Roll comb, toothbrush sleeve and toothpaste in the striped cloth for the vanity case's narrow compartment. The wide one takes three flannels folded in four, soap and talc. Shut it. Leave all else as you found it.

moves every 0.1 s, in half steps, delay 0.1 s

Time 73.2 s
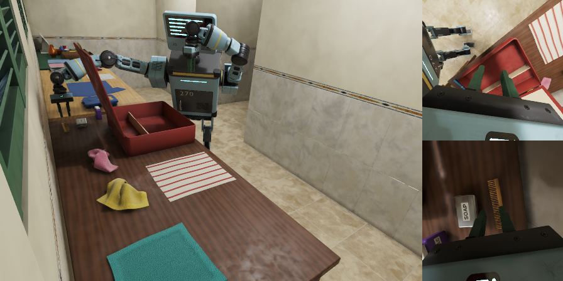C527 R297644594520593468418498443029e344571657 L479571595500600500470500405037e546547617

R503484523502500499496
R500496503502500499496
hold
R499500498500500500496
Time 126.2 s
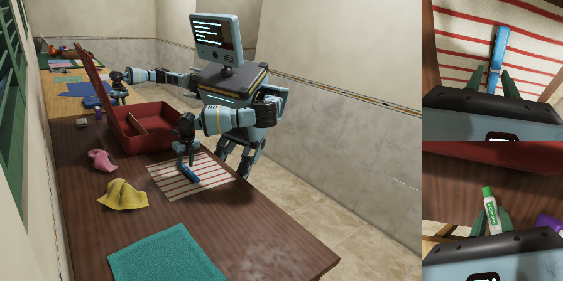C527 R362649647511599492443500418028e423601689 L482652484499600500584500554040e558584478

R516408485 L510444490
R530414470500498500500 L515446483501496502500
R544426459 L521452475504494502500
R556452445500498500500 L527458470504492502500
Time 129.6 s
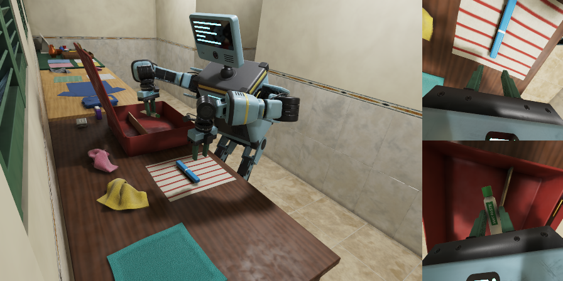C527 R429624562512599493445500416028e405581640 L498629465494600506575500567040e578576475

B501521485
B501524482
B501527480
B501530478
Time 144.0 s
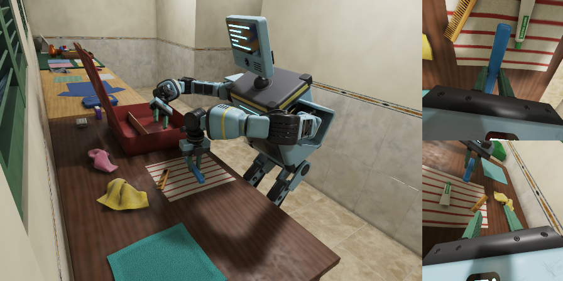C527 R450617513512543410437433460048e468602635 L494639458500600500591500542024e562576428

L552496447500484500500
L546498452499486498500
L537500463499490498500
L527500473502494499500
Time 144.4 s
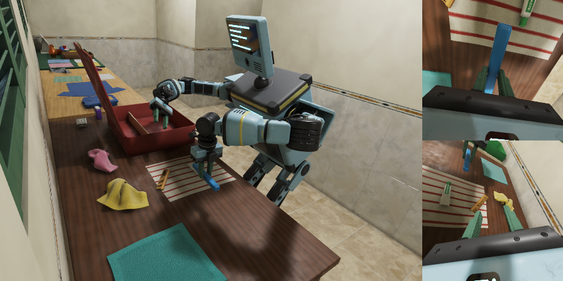C527 R450617513512543410437433460048e468602635 L505639447500600499586501552024e575576420

L514500486502496499500
L505498496
hold
hold
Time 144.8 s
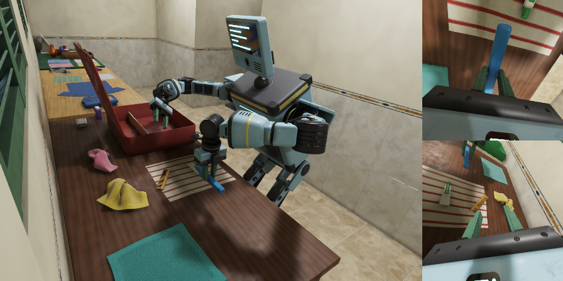C527 R450617513512543410437433460048e468602635 L507639444500600500584500554024e580576418

hold
R502498499
R502496496497500500500e499492498
R507492492493500498500 Le501494502
R508486488492498496500
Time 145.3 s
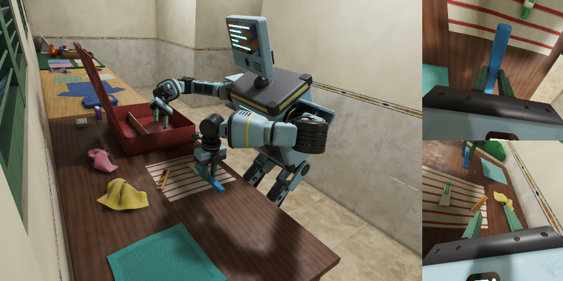C527 R450616513512542410437433461048e467601635 L507639444500600500584500554024e579576418

R510480484491498495500e496498488 L500500500
R512478480489498493500e497494493
R514472476487498493500e494494487
R514468473482498491500e494500487
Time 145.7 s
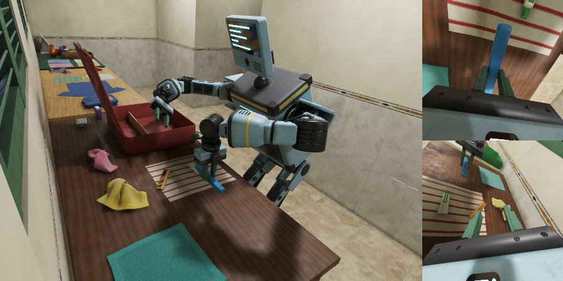C527 R452612509514535407435433465048e467601634 L507638444500600500584500554024e579575418

R513462471481498490500e494500487
R512462470481500487500e493498482
R510458468481502487500e492492481
R506458467480504485500e492494481
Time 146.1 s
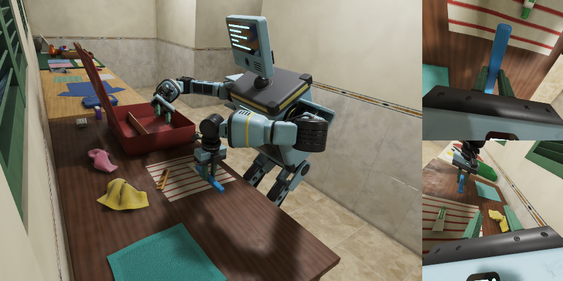C527 R455605503517521404430434473048e465600630 L507639444500600500584500554024e579575418

R501458466480506485500e492496478
R496460467482510484500e493496475
R492462465483512483500e493494475
R489470465488514482500e492494471
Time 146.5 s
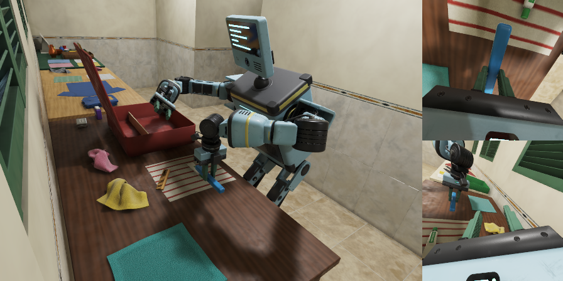C527 R455595496514505401422439486048e463599625 L507638444500600500584500554024e579575418

R484476464491516482500e493492475
R482486465495518481500e493490472
R479492465499520480500
R478504466504520479500e495490471
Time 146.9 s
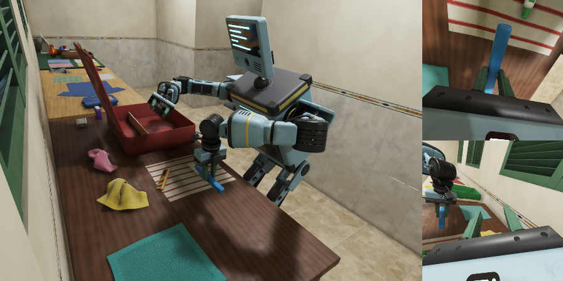C527 R452590488502496400414450500048e462597619 L507639444500600500584500554024e579576418

R479516468508520481500e495494468
R482532468515522480500e495492465
R487540472519520479500e496486467
R491546476523518481500e498480468
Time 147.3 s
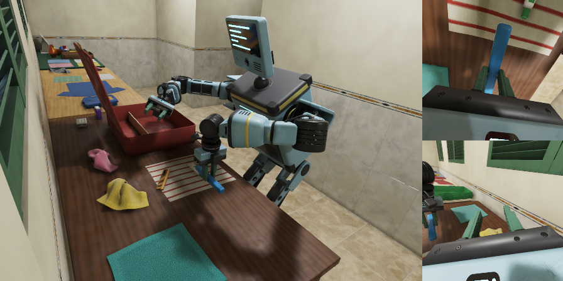C527 R448593481487502401408463512048e460595612 L507639444500600500584500554024e579576418

R496554483529514485500e499484473
R500560490534512488500e499486470
R502562496536508494500e500484477
R501558504540504501500e501482482
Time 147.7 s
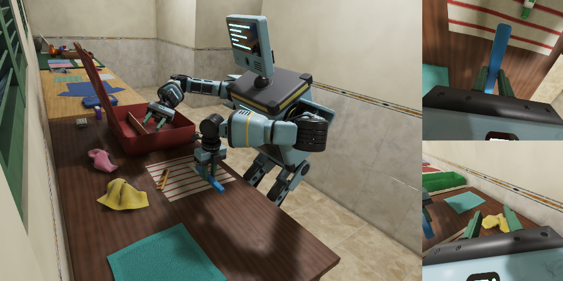C527 R446605477477524406406471516048e460591606 L507639444500600500584500554024e579575418

R500552513541498506500e501480486
R501548520539494510500e501482489
R500540523537490511500e501484492
R503534523533486509500e501486494
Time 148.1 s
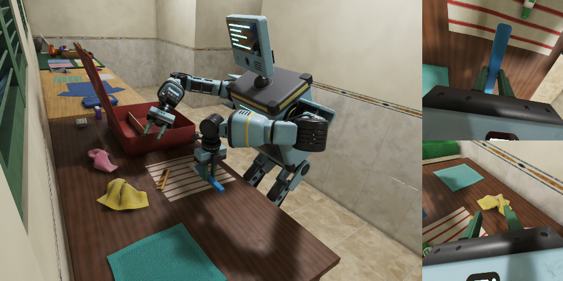C527 R446616479476550417407465506048e460588602 L507639444500600500584500554024e579575418

R506524523530482509500e500486497
R509524524528482509500e502488496 Le500500500
R513522523525480505500e502488496 Le500502500
R513518523524480504500e502490496
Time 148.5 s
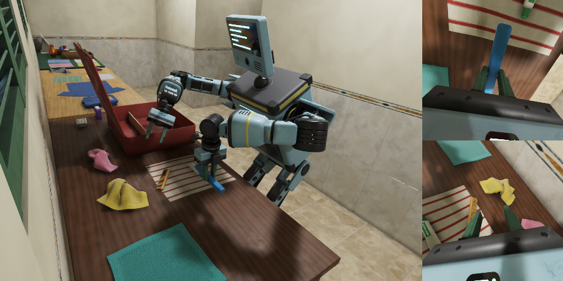C527 R448623484481566428410460486048e460585601 L507639444500600500584500554024e579575418

R515512521521480504500e502490499
R515512519517480502500e502492499
R515510516514482501500e502492499
R515510516513482500500e502492499
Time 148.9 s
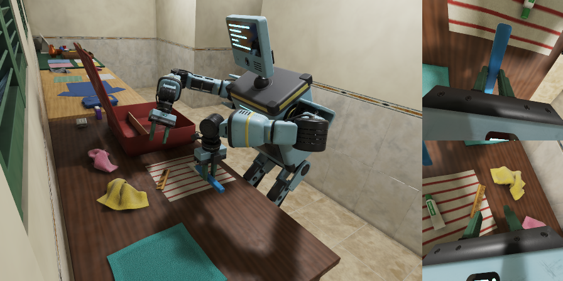C527 R451626489490577437414461467048e461583600 L507638444500600500584500554024e579575418

R513502513510484500500
R509502511507488499500
R509504508507490499500
R508502507504492499500
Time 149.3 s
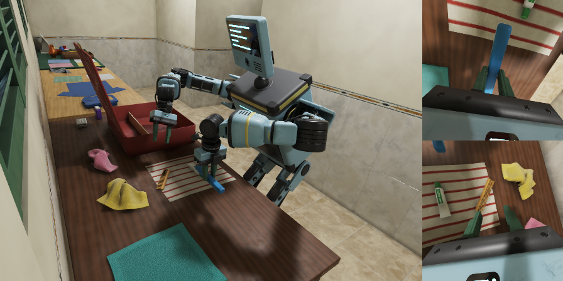C527 R454627492497581442419464454048e461582600 L507639444500600500584500554024e579575418

R505500503503494500500
Re502492499
hold
R500500500
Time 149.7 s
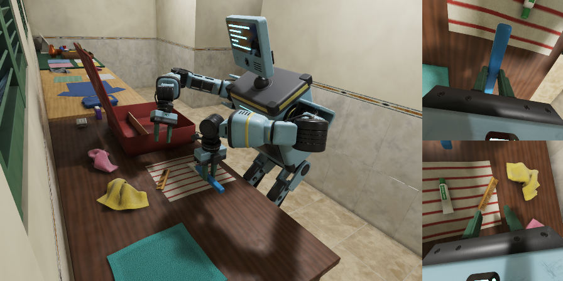C527 R455627493500583444421466449048e461581600 L507639444500600500584500554024e579575418

hold
R500500500500500500503
R500506497503504500500
R500512490510512500500
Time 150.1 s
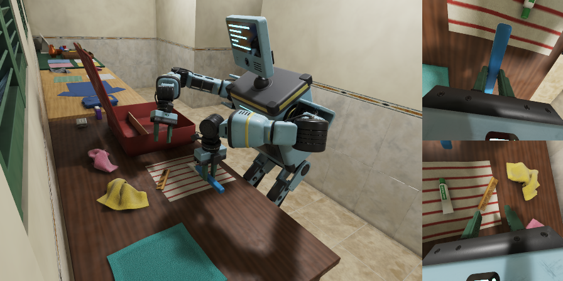C527 R455627493499583444421466450051e461581600 L507639444500600500584500554024e579575418

R501520482516518500500
R502526477521522501500
R502530477524526498500
R502528477523528497500
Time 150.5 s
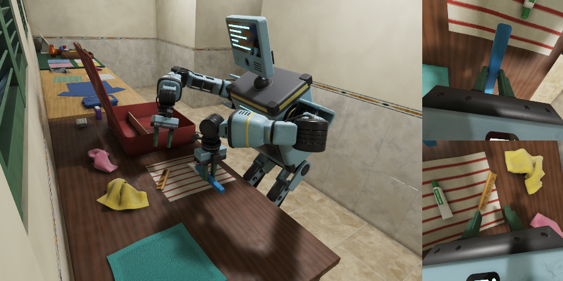C527 R455632489493590456414472458051e462579591 L507639444500600500584500554024e579575418

R504528476523526497500
R505526478522526495500
R505528478522526492500e524496431
R504528479521528491500e525506429
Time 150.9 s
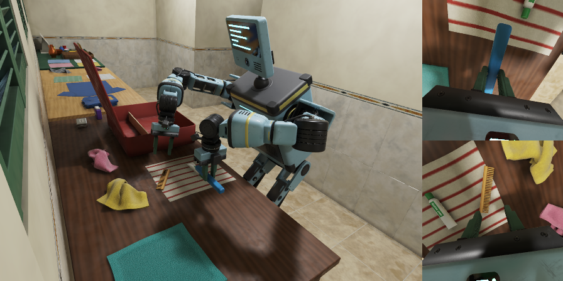C527 R456638484490596474406482472051e465577576 L507639444500600500584500554024e579575418

R505524478521528491500e527512432
R506524479520526489500
R506524479517526489500
R506524482515524490500
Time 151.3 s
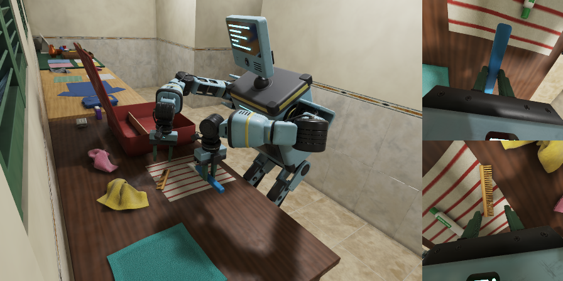C527 R457644479494599491401493491051e471580561 L507639444500600500584500554024e579575418

R506518485514520491500
R504512489509516492500
R504508492506510495500
hold
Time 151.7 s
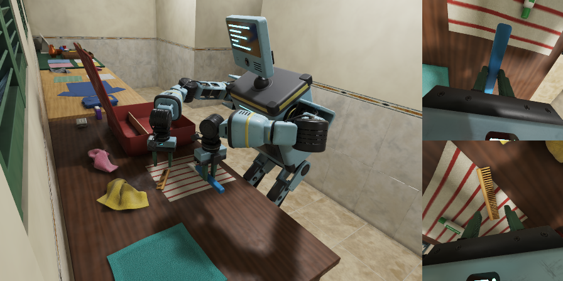C527 R458647476500600499400500505051e476585551 L507639444500600500584500554024e579575418

hold
hold
R499510498498500501495
R501522494
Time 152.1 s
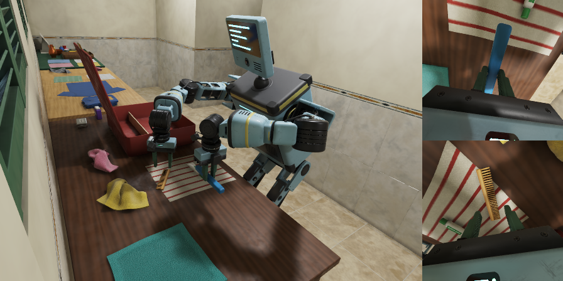C527 R458648476500600500400500505051e477586549 L507639444500600500584500554024e579575418

R502534493500498500500
R502540490
R502544490
R502542490
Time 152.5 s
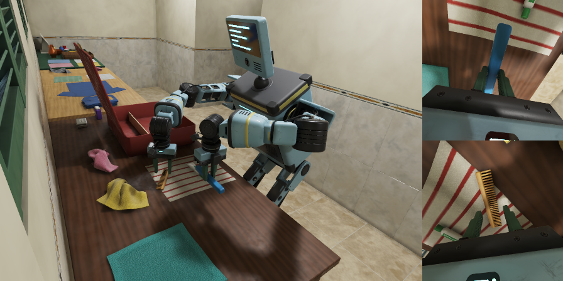C527 R458655474500600500400500505046e478590548 L507639444500600500584500554024e579575418

R502534493498500501497
R502522496
R500510497
R500504500
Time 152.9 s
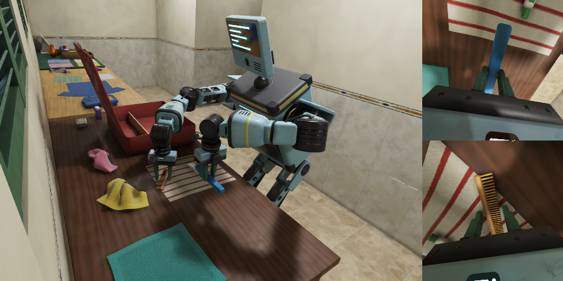C527 R458662472500600499400500505043e479594546 L507639444500600500584500554024e579575418

hold
hold
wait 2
R500500500500500500497
hold
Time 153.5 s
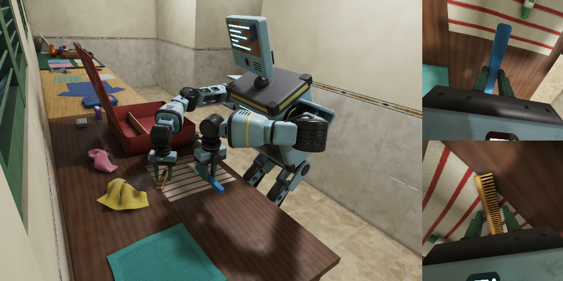C527 R458662472500600499400500505043e479595546 L507639444500600500584500554024e579575418

R500500500500500500497
hold
R500500500500500500497
hold
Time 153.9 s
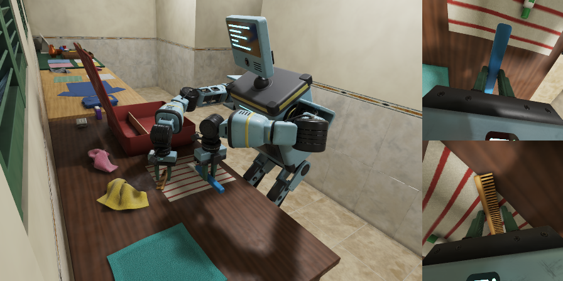C527 R458662472499600499400500505038e479595546 L507639444500600500584500554024e579575418

R500500500500500500497
hold
R500500500500500500497
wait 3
R512496506500492500500e494488505
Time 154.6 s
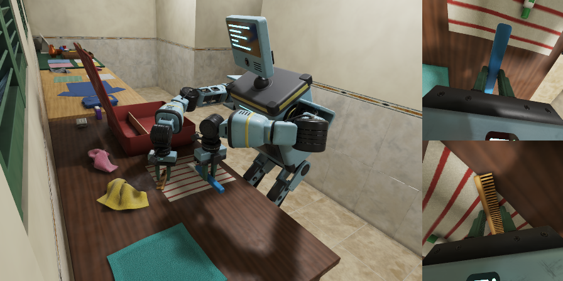C527 R458662472499600499400500505032e479595546 L507639444500600500584500554024e579575418

R524492511500482500500e489476514
R535494518500474500500
R542498523500470500500
R543500524500466500500
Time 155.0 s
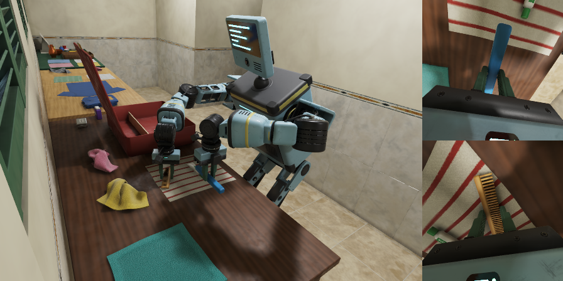C527 R463661475499600499400499493032e477591549 L507639444500600500584500554024e579575418

R542498523500466500500
R543498524500468500500
R543500524500468500500
R540500521500470500500e493486513
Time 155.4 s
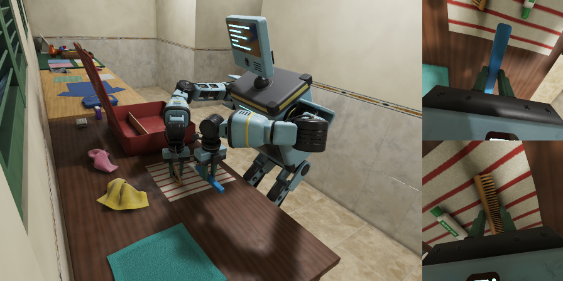C527 R473661480499600499405499468032e473588555 L507639444500600500584500554024e579575418

R538500518500472497500
R530500514500478497500
R522504511500484500500
R512502506
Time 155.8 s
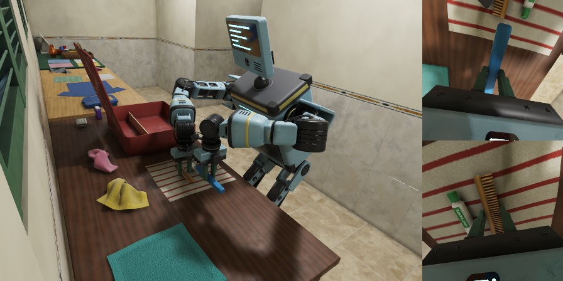C527 R481661484500600499414499449032e471586558 L507639444500600500584500554024e579575418

hold
R500500500502500499500
hold
hold
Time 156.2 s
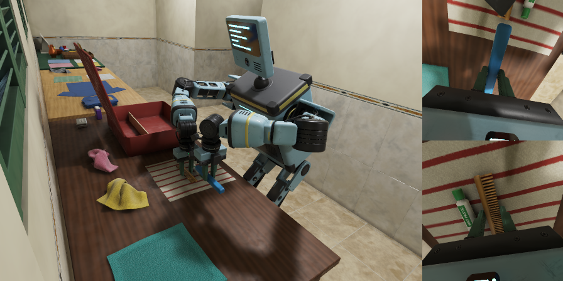C527 R482662484500600499416499446032e471586558 L507639444500600500584500554024e579575418

R500500500500500500509
hold
hold
hold
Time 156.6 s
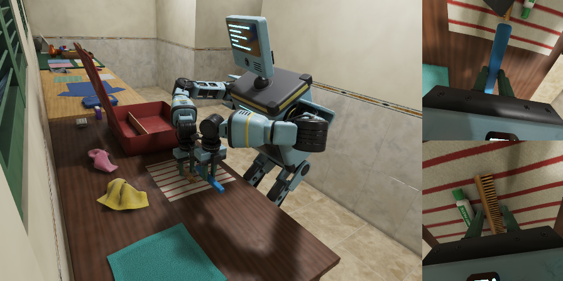C527 R482662484500600500416500446041e471587558 L507639444500600500584500554024e579575418

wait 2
R500482500497500500500 L500500500500500500497
R500462503496500498500
R499446506495500497500
R499440508493500495500e491466530
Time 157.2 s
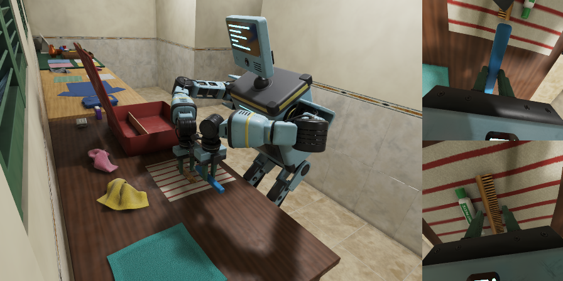C527 R482658484500600498416499446041e471585559 L507639444500600500584500554023e579575418

R499440521489500493500
R497448538488500492500
R496460552488500492500
R497472559491500492500 L498500504
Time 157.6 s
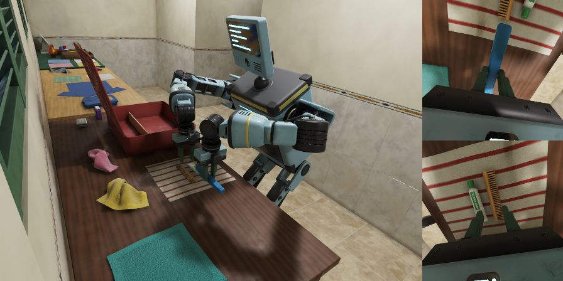C527 R482645489505599491416499446041e467579569 L507639444500600500584500554023e580576418

R498480561492500493500e481490575 L490500516
R498484564493500495500e485490577 L478500533
R496488568493500495500e487496580 L468502549
R494492566493500495500 L462504561
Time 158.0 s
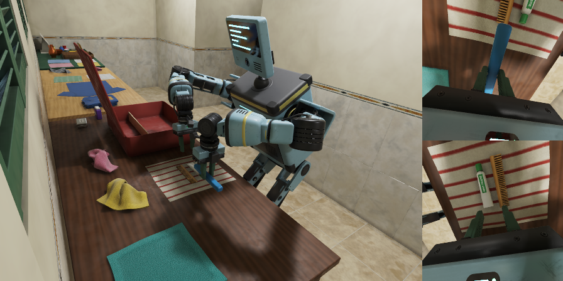C527 R482640503509598484416499446041e463576587 L505639448500600500584500553023e576575419

R495494561493500495500 L459506567
R497496554495500497500 L458508565498500501500
R498498542497500497500 L459510564
R498498532497500497500 L459514564
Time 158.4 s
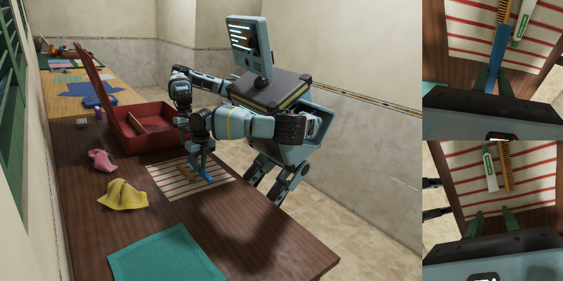C527 R481639516512597479416499446041e462578603 L497640462500600499584500554023e564575426

R499500518 L458518562
L459522561
L465530552
L472536541
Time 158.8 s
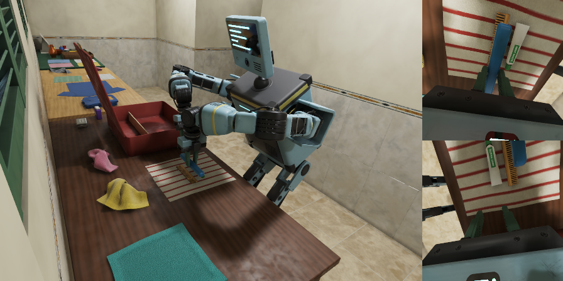C527 R481639521514596477416499446041e462579609 L488644476500600499585501553023e552577435

L480534532
L488526523
L493514511
hold
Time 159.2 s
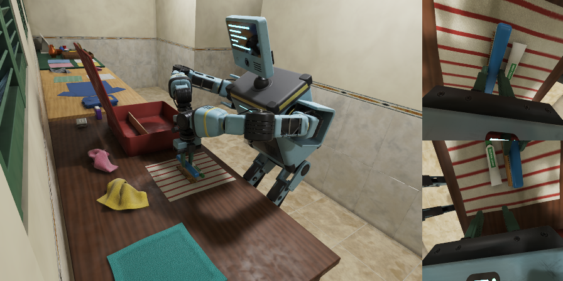C527 R481639521514596477416500446041e462579608 L483651484500600499585501553023e546581441

L500500500
hold
L500500500
L500506500
L500512500
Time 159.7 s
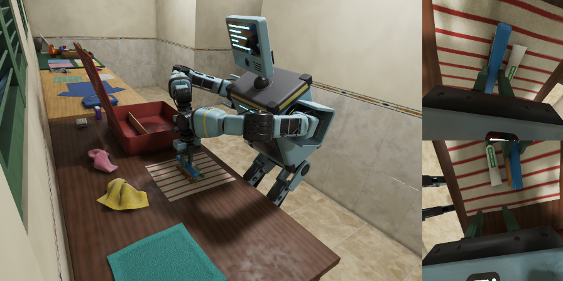C527 R481639520514596477416500446041e462579608 L483651484499600499584501553023e546581442

L500516503
L500520503502502499500
L501522502
L501522502
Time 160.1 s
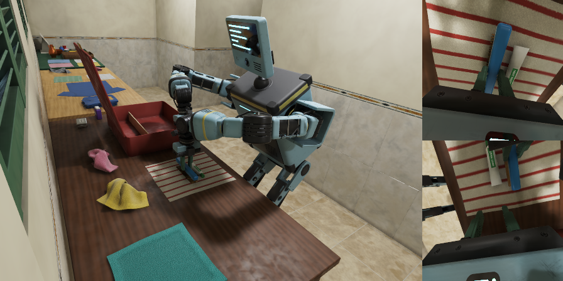C527 R481639520514596477416500446041e462579608 L483656484500600500585500553023e545583442

L501516502
L500512500
L500506500
hold
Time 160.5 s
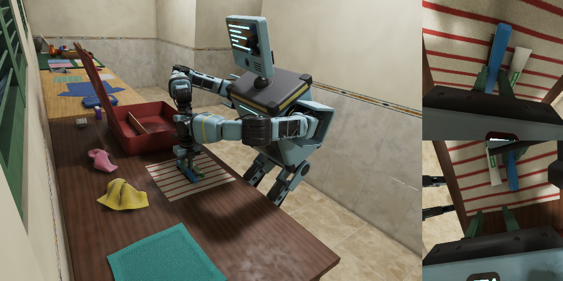C527 R481639520514596477416500446041e462579608 L483659484500600500585500553023e545585442

hold
L500500500500500500517
hold
hold
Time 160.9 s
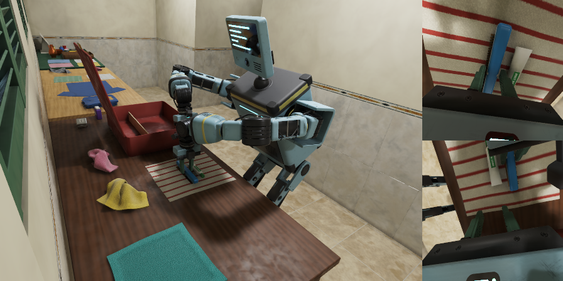C527 R481639520514596477416500446041e462579608 L483659485500600500585500553039e545586442

hold
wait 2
L500478500504500502500e508484494
L500456497508500504500
L504434492511500507500
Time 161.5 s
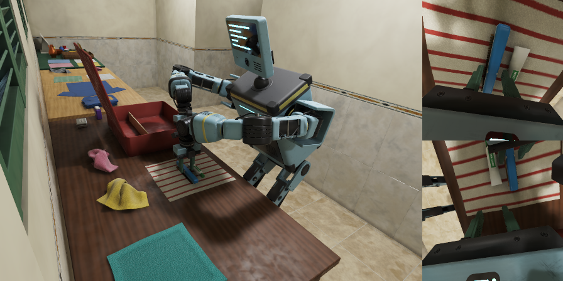C527 R481639520514596477416500446041e462579608 L483656484499600502585500553040e545584441

L507428487513500513500
L509432480515500521500
L511446473514502527500
L512458470512504531500
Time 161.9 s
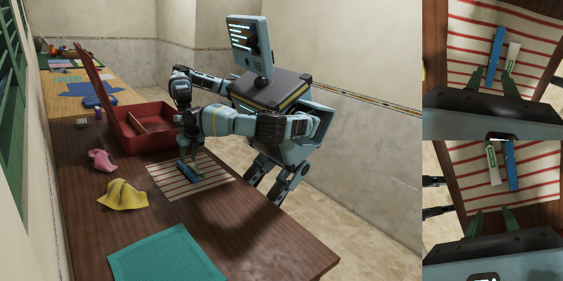C527 R481639521514596477416500446041e462579608 L485641481487598512585505553040e554579433

R502500499 L513466469510504531500
R510500490501500502500 L513472469510504531500
R522502480 L514474466510504531500
R535504467504500502500 L514476463508506532500
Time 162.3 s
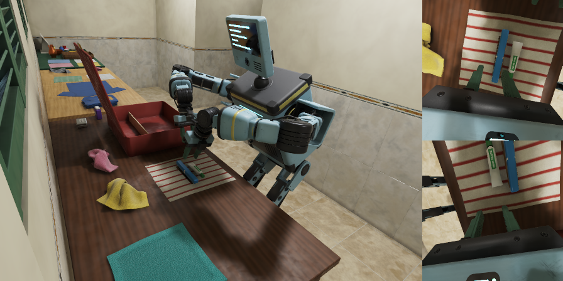C527 R483639519513597478416499446041e462579607 L487634474465591520584521551040e569579422

R541506462504500502500e505482439 L514474463508506532500
R544508459504500502500e506484438 L514474460508506532500e580518469
R543512460504500502500e506492438 L513472459508508532500
R543516460505500503500 L512470454508508532500
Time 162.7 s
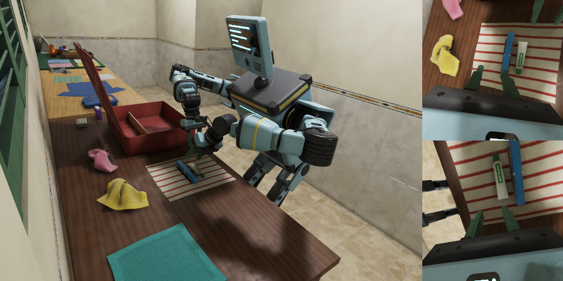C527 R492640511512597481416500446041e462576595 L490628465445579528579538549040e586583414

R542522463505500503500 L511472450508510532500
R539526466505500503500 L506472444507512531500
R536532468507500505500 L502472439507512531500
R530542473507500505500 L501474440505512529500
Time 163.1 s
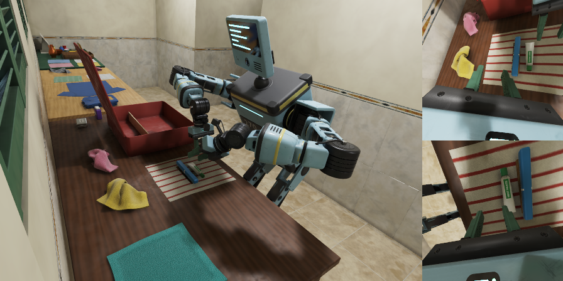C527 R500645502509599485416500446041e464576581 L492622454431562537572552545040e602590410

R525548480507500505500e517512445 L500478443505510525500
R516550487507500505500 L499484454502508519500
R509546492505500503500 L499488467501508514500
R506538498504500502500 L499492483
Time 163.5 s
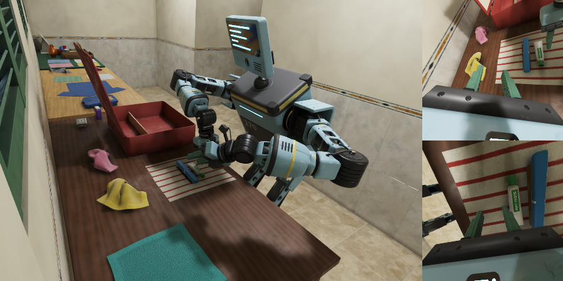C527 R505656498505599491416500446041e467579569 L492618443425549545566563542040e609597409

R503528500 L499498496500502503500
R500514500501500502500
R500506500
hold
